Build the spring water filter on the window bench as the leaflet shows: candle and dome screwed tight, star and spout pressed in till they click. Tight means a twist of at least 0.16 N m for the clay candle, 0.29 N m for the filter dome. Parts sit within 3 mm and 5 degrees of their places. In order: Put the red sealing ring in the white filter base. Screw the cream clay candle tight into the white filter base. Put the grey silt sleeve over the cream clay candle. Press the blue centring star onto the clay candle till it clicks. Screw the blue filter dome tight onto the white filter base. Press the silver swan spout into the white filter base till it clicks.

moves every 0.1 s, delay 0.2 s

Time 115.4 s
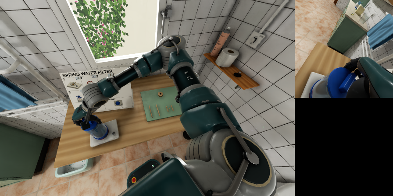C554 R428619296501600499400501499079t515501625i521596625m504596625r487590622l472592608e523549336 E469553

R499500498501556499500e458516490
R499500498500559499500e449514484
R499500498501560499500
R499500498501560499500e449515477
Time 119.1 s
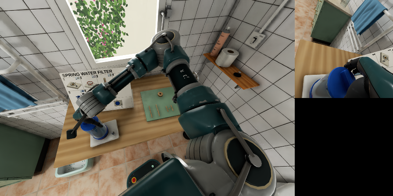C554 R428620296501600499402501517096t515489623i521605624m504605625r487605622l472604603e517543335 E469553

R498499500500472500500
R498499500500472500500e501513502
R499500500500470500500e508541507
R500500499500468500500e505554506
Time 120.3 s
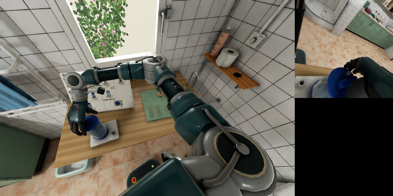C554 R427619296500600499491499400096t515489623i521605624m504605625r487605622l472604603e505564331 E469553

R499499498502442499500t500501500i500495501m500497500r500499500l500498501e456489474
R499499499502449499500t500507501i500492501m500492500r500493500l501494503
R499499500502459499500t500508501m500488500r500489500l501492504
R500500500502473500500t500507501i500495500m500494500
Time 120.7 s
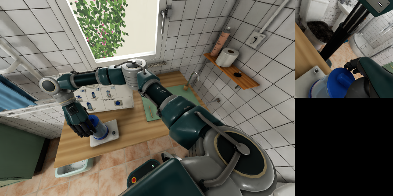C554 R427619296499600498566499425096t515489623i521603625m504604625r487605622l472603603e487563322 E469553

R501500500502485500500t500505500i500496500m500496500l500499501
R501500501501496500500t500501500i500499500m500499500r500497500l500497501
R500500500501504500500t500505501i500497501m500498500r500496500l500496502
R500500500501517500500t501512501i500494501m500496500e505501504
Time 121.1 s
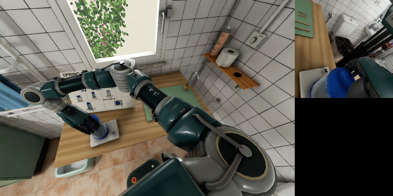C554 R427619296500600499591500459083t515498625i521596625m504595625r487594622l473596607e481560318 E469553

R500500500501528500500t501517501i500491501m500494500
R501500500500542500500i500491501e523505516
R501501499500552500500i500489501m500492500r500499500l500499500
R501500500500558501500
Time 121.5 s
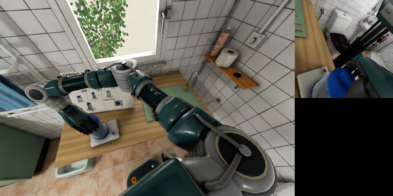C554 R427620296500600500581500442079t514501625i521596625m504596625r487591622l473592608e483562319 E469553

R501500500500559501500e549505525
R501500500500559501500
R501500499500559500500
R501501499500558500500e551494516
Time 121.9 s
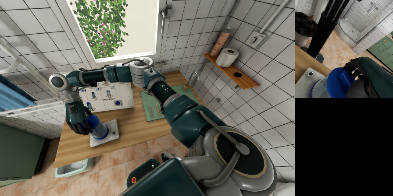C554 R427619296500600500520500402079t515501625i521596625m504595625r487590622l473591608e498564328 E469553

R501501499500557501500
R501500499500550501500e534473509
R501500499500543501500
R500501499500538500500
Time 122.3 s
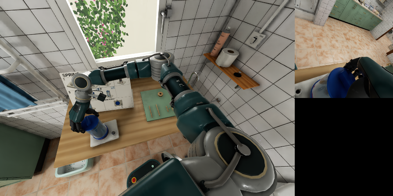C554 R427619296501600499443500418079t515502625i521596625m504595625r487590622l473591608e517561335 E469553

R500500499501536500500e504470500
R501500498501534500500e500473499
R501501498500533500500
R501501498500535500500
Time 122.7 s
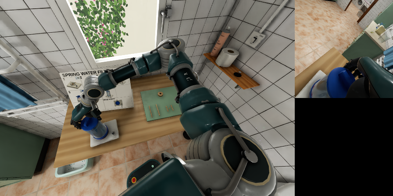C554 R427620296501600499406500466079t516502625i522596625m504595625r487590622l473591608e522547336 E469553

R500501498500541500500
R500501498501546500500e480516497
R500501498500551500500
R499501498500555500500e458512490
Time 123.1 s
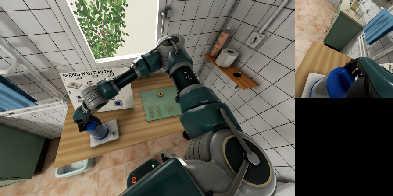C554 R428620296501600498400501509079t515501625i522596625m504595625r487590622l473591608e521549336 E469553

R499501498500558499500
R499501498501559499500
R499501498501559499500e448512477
R499501498500559499500e449493474
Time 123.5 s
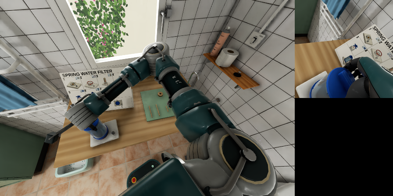C554 R427620296499600498433501574079t516500625i522595626m504594625r487590622l473591608e506554332 E469553

R499500498500559499500t500517501i499491501m501495500e454484474
R499500498500559499500t501515501i499492501
R500500499500553499500t501507500i500497500m500498500e474512481
R500501499499543499500t501500500i501500500m499500500e482505486
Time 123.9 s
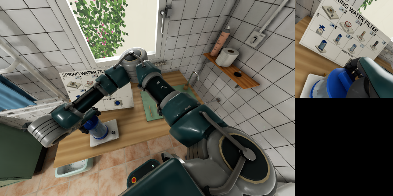C554 R427619296499600498508502600079t514500625i521594626m504594625r487590622l473591608e487554323 E469553

R500500499499529499500t502499500i500501500m500501500r500501500l500501500
R500500498499515499500t502499500i500502500m500502500r500502500l500502500e492496496
R500500498499506499500t502498501i500502500m500502500r500504500l500503499
Rt501497500i500504500m500504500r500505500l500504499
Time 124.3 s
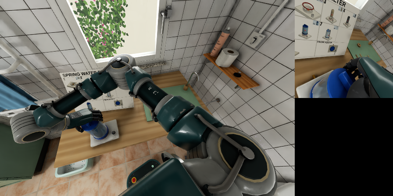C554 R427620296499600499563501577082t513498624i522595625m504595625r487590622l472591608e480557317 E469553

R501499498500500500500t501492499i500507499m500509500r500512500l500510495
R501500498r500512500l500510495
Ri500504499l500508496
Rl500503499
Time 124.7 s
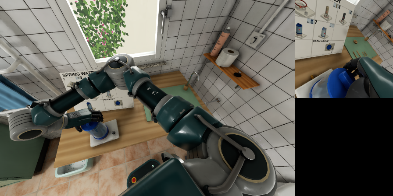C554 R427620296500600499567501574091t515494624i521600625m504600625r487597622l472596606e479556317 E469553

R500500499500496500500
R500500499500484500500
R501500499500469500500
R502499498500455500500
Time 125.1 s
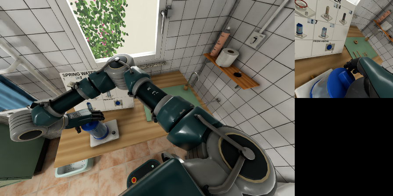C554 R427620296500600499566501575096t515489623i522604624m504605625r487605622l472603603e479555317 E469553

R502499498500446500500
R501499499500442500500e535504524
R501500500500442500500
R501501500500442500500e547494525
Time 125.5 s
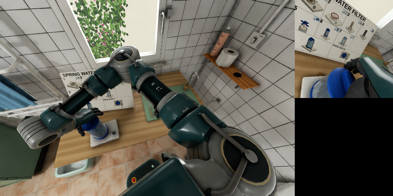C554 R427620296500600499505501600096t515489623i521604624m504605625r487605622l472603603e489551324 E469553

R501499499500441501500
R501499498500441500500e550486518
R501499499500443500500
R500499500499445501500e541485509
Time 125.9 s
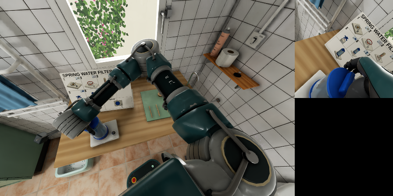C554 R428620296501600499430501572096t515489623i521604624m504605625r487605622l472603603e507548332 E469553

R500500500499448500500
R499499500499457501500
R498499500499466501500
R498499500499471500500
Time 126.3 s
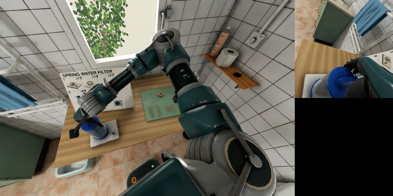C554 R428620296502600500401502513096t515489623i521604624m504605625r487605622l472603603e517542335 E469553

R498499501500472500500e501498500
R498500500500471500500e505527505
R499500499499469500500e507548507
R500500499499467500500
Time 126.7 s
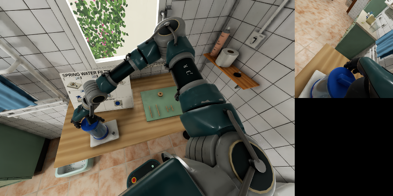C554 R428620296501600499405501469096t515489623i521604624m504605625r487605622l472603603e519537334 E469553

R500500499500464501500
R499500498500455500500e482549495
R499500498500446500500
R499501498500441500500
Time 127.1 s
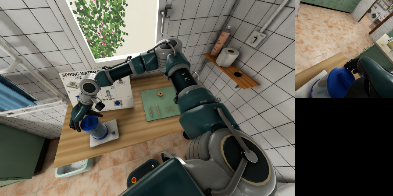C554 R427619296500600499428500430096t515489623i521604624m504605625r487605622l472603603e519553335 E469553

R498500498501441500500e448505482
R499500498501441500500e446496479
R499499499501441500500e446489476
R499499499501440500500
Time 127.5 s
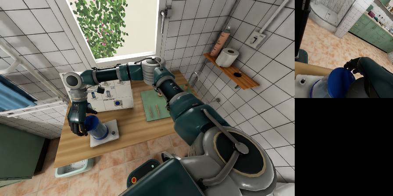C554 R427620296500600499497499400096t515489623i521604624m504605625r487605622l472603603e504565330 E469553

R499500498502443499500t500507501i500492501m500495500r500497500l500499501e457489474
R500500499502452499500t500508501i500491501m500490500r500491500l500494503
R500500500502463499500m500489501r500489500l500492504
R500500500502477500500t500505500i500495500m500494500r500496500l500496502
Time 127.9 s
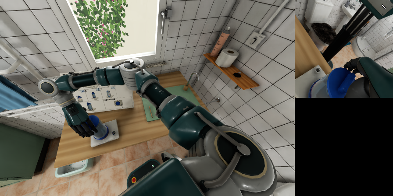C554 R427620296499600497571499429096t515491624i521602625m504604625r487605622l472603603e486562321 E469553

R500500500502489500500t500502500i500499500m500499500r500496500l500498501
R500499501501499500500t500504501i500496501m500499500r500495500l500498501
R500499500501508500500t500511501i499493501m500497500e503498502
R500500500500520500500t500517501i499489501m500495500
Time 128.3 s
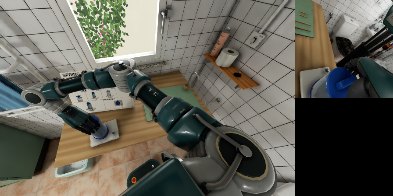C554 R427620296500600499591500459082t515498624i521596625m504595625r487596622l473595607e480560317 E469553

R501500499500532500500
R501500499500545500500t501515501i499488501m500493500r500498500l500498501e525507517
R501500499500554500500
R501500499500558500500e545504525
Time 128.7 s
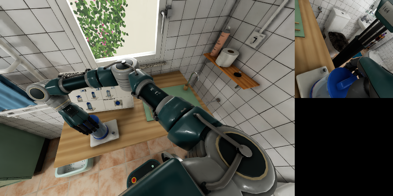C554 R427620296500600499579499438079t515501625i521596625m504596625r487591622l473593608e483561320 E469553

R501500500500559501500
R501500500500559501500
R501500499500558501500e550498518
R501500499500557500500
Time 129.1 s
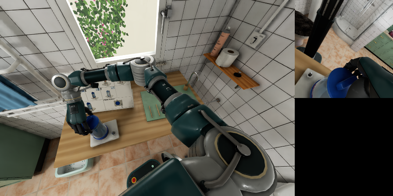C554 R427620296501600500513500401079t515501625i521596625m503595625r487589622l473591609e499562329 E469553

R500500499500554501500e539478511
R500500499500547501500e526469507
R500500499500540501500
R500501499501535500500
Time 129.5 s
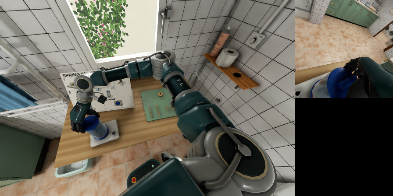C554 R427620296501600499439500421079t515501625i521595625m504595625r487589622l473591609e517559335 E469553

R501500499501533500500
R501501499500533500500e504493500
R501501498500533500500
R501501499500534500500
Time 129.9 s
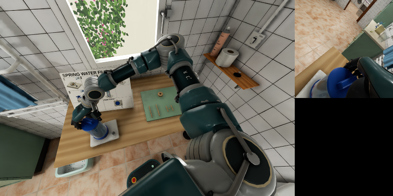C554 R427620296501600499408501461079t516501625i521596625m504595625r487589622l473591609e521546336 E469553

R500501498500540500500
R500501498500546500500
R500501498501551500500
R499501498501555499500e458516490
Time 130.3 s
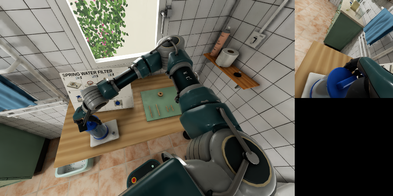C554 R428620296500600498401501517079t516501625i521596625m504595625r487589622l473591609e519552336 E469553

R499501498501558500500t499515500
R499501499501559500500e449515481
R499501498500559499500e449513477
R499500498500559499500e450494475
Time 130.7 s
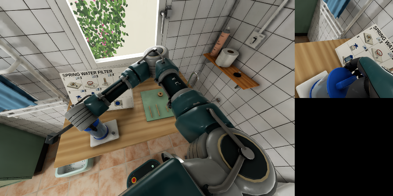C554 R427621296499600498441501580079t516500625i521595625m504594625r487589622l473591609e502559331 E469553

R500500498500559499500e455481475
R500500499500559499500t500515501i500491501m501496500
R500500499500553499500t500507501i500496501m500498500e474505481
R500500499499543499500t501500500i500501500m500501500e482500486
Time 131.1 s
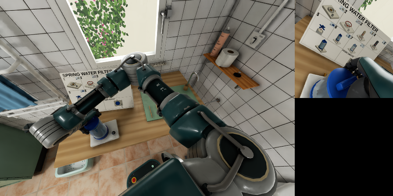C554 R427621296499600499508502600079t514500625i521594625m503594625r487589622l473591609e488557323 E469553

R500500499500528499500t501499500r500501500l500501500e487492490
R500500498500515500500t501498500i500502500m500502500r500502500l500502499
Rt501498500i500502500m500502500r500504500l500503499
Rt500496500i500504500m500504500r500505500l500505498
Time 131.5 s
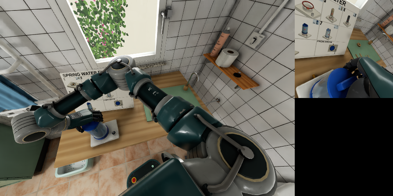C554 R427621296500600499563501577082t514498624i522596625m504596625r487589622l473591609e480557317 E469553

Rt500492499i499505500m500508500r500514500l499512495
Ri499503500
Rt501496499i500503499
Rl499504498
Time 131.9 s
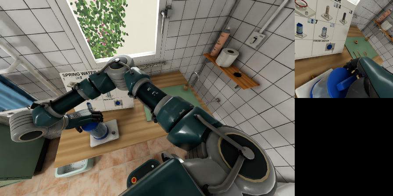C554 R427620296500600499567501574095t514492624i521602625m504602625r487600622l473597606e479556317 E469553

R501500499500496500500
R501500499500484500500
R501500499500469500500
R501499499500455499500
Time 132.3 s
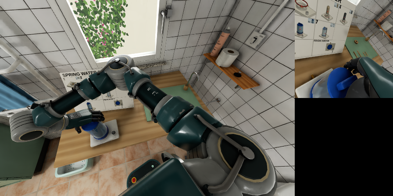C554 R427621296500600499565501576096t515490623i521604624m504605625r487605622l472602603e479556317 E469553

R501499499500447500500
R501499499500443500500e535501524
R502500499500441500500
R502500500500441500500
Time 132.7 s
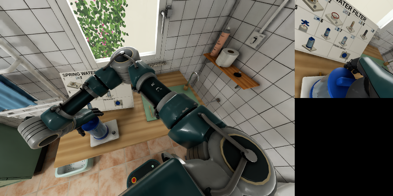C554 R427621296500600499515501599096t515490623i521604624m504605625r487605622l472603603e485551321 E469553

R501499500500441501500e550483522
R500499499500442501500
R500499499500443501500e548486514
R500500499500445500500
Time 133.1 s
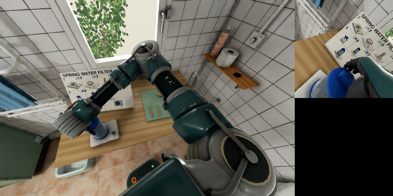C554 R428621296501600499438502579096t515490623i521604624m504605625r487605622l472603603e502549331 E469553

R500500499499448500500e528481504
R499499500499457500500
R498498501499466501500
R498499500499472501500
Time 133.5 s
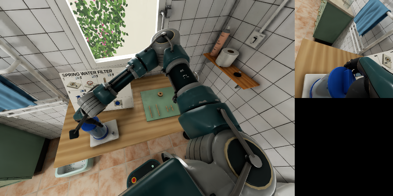C554 R428621295501600500400501505096t515490623i521604624m504605625r487605622l472603603e518540334 E469553

R499499500499473501500e500496499
R499500500500472500500e506523505
R499500500500470500500e510545508
R500501499500468500500e505556506
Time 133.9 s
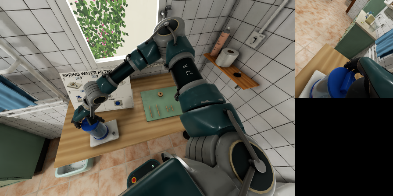C554 R428621296501600499405500470096t515490623i521604624m504605625r487605622l472603603e518536334 E469553

R500500498500466500500e498554501
R499500498500457500500e485547496
R499500498500448500500
R498499499500442500500
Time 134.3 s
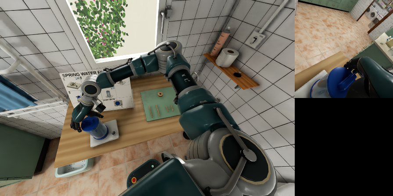C554 R427621296500600499426500432096t515490623i521604624m504605625r487605622l472603603e520555336 E469553

R498499498501441500500e449505483
R499500498501441500500
R499500498501441500500e445491476
R499500498501441499500
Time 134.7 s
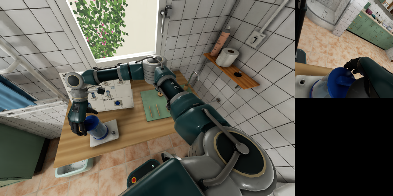C554 R427620296500600498493498400096t515490623i521604624m504605625r487605622l472603603e505565331 E469553

R499499499502442499500t500506501i500494501m500497500r500498500l501498501
R500500499502450499500t500509501i500491501m500492500r500493500l501494503
R500500500502460500500m500489500r500489500l501492504
R500500500502474500500t500505500i500494500m500495500
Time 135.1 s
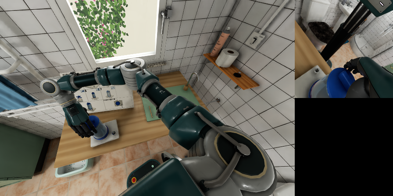C554 R427621296499600497567498426096t515491624i521603625m504604625r487604622l472603603e487563322 E469553

R500499500501486500500t500503500i500499500m500495500r500496499l500498501
R500499500501497500500t500509501i500494501m500499500r500496500l500497501
R500500500501506500500t500519501i499489501m501496500l500497501
R500500500501518500500t501522500i499486501m501495500e506501505
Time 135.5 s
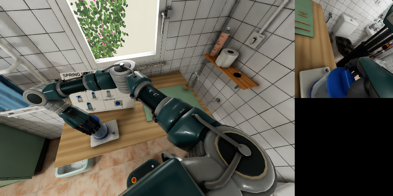C554 R427621296500600498591499459082t516499624i521596625m504595625r487594622l473595607e481562317 E469553

R501500500500530500500t502519500i499487501
R501500500500543500500i499486501m500493500r500498500l500498501
R501500499500552500500t502517500e534508521
R502500499500557500500t502515500i499487501m500494500
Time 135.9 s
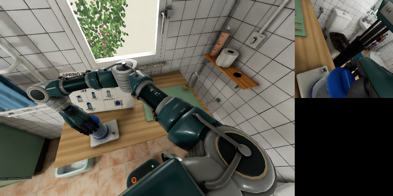C554 R427620296500600499580500440078t514502625i521596625m504596625r487591622l473592608e483562319 E469553

R502500499500558500500t502514500i499488501e547505524
R501500499500559500500m500495500
R501500499500559501500t502513501i500490501e553498520
R501500499500558501500t502511501i500491501m500496500
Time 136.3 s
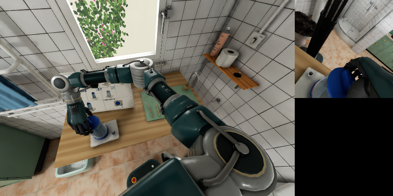C554 R427621296500600499518499402079t514501624i521595625m504595625r487589622l473590609e498565328 E469553

R501500499500555501500t502509501i500492501m500497500e542485512
R501500498500548501500i499491501e529472508
R501500498500540501500t502511501i499490501m500496500
R500500499500535500500t502513501i499489501m500495500
